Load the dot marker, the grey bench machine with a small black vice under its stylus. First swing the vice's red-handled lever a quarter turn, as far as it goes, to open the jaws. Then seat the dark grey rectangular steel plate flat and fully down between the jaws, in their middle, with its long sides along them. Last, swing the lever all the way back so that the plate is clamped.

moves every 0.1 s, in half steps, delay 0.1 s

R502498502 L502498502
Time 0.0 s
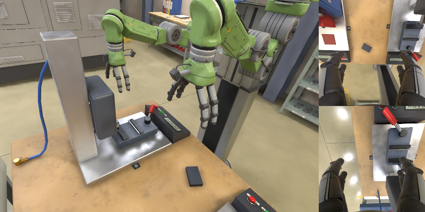C535 R460600433500600500557500418126t518426647i518574647m482574647r482426647e518553482 L530576355500600500443500582126t518574647i518426647m482426647r482574647e583540405

R509502504498500502500t500506500i500494500m500494500r500506500
R522510505494498507500t500512500i500489500m500489500r500511500
R535518507492496511500t500511500i500489500m500489500r500511500
R549524510489494514500t500509499i500490499m500490499r500510499
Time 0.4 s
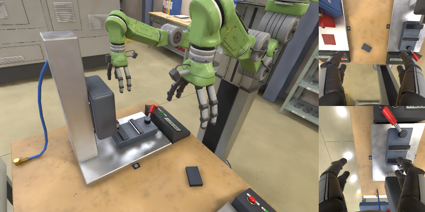C535 R462602433497600497558500419113t518436647i518565647m482565647r482435647e520556484 L529576355500600500443500582126t518574647i518426647m482426647r482574647e582540405

R557528510486494518500t500506500i500489500m500489500r500511500
R561532511486494518500t500505500i500489500m500489500r500511500
R563534511484492517500t500505500i500488500m500488500r500512500
R563536511484492519500t500507500i500489500m500489500r500511500
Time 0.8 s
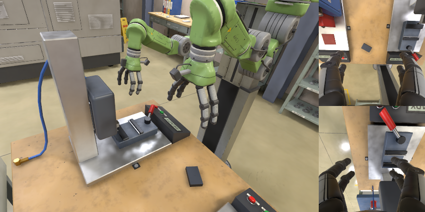C535 R474608435484598486562499421092t518444647i518551647m482551647r482449647e534570493 L530575355500600500443500582126t518574647i518426647m482426647r482574647e582540405

R561536511486494519500t500508500i500489500m500489500r500511500
R562534509486494518500t500508500i500495500m500495500r500505500
R563534509484492517500t500509500i500495500m500495500r500505500
R563536511484492519500t500509500
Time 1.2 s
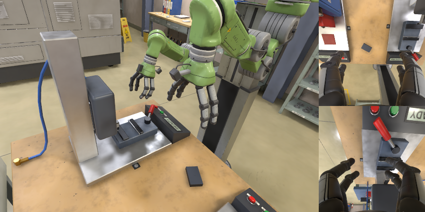C535 R488616436470591472567499426069t518455647i518540647m482540647r482460647e554586509 L530575355500600500443500582126t518574647i518426647m482426647r482574647e582540405

R559532510484494519500t500501500i500493499m500493499r500507499
R555530510487494516500t500509499i500482497m500482497r500518497
R543524507489494512500t500503500i500497500m500497500r500503500
R531518507490496510500i500506501m500506501r500494501
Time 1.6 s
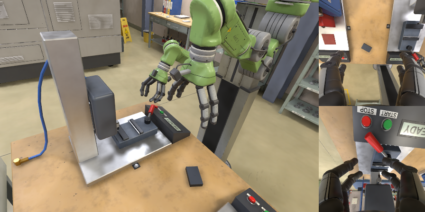C535 R499623438461584462570500429048t518464646i518528645m482528645r482472645e565593523 L530575355500600500443500582126t518574647i518426647m482426647r482574647e582540405

R518510504
R508504502498498502500t500499500
hold
hold
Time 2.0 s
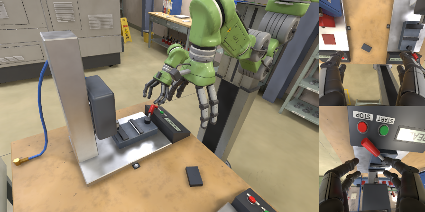C535 R501624438460582459571500430059t518462647i518537647m482537647r482463647e567594526 L530576355500600500443500582126t518574647i518426647m482426647r482574647e582540405

R502498502
hold
hold
hold
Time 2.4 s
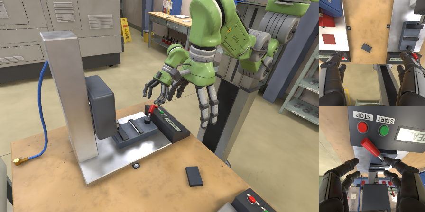C535 R501624438460582459571500430060t518462647i518538647m482538647r482462647e567594526 L530575355500600500443500582126t518574647i518426647m482426647r482574647e582540405

hold
hold
R502498502
hold
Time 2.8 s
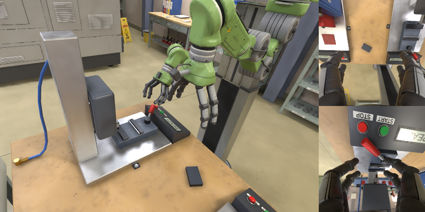C535 R501624438460582459571500430060t518462647i518538647m482538647r482462647e567594526 L530576355500600500443500582126t518574647i518426647m482426647r482574647e582540405

hold
R502502502
R502520502
R502540500e503506505
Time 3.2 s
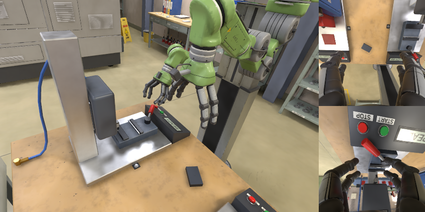C535 R501625438460582459571500430060t518462647i518538647m482538647r482462647e567594526 L530575355500600500443500582126t518574647i518426647m482426647r482574647e582540405

R506552493e501506504
R513550484
R534530474
R556510467
